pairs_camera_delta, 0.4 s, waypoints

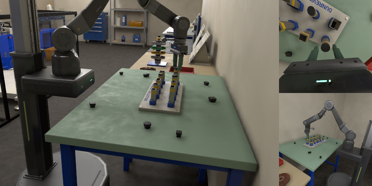R 205 -143 1362, -4 94 33, -32 -32 89, 48. Base. Camera 431, 3 -94 -33

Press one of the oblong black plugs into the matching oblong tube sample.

position x=+37 y=-20 z=+5 rotation rx=+0.1 ry=+0.0 rz=-0.1 | base forward=+0 left=+0 turn_left=+0.0
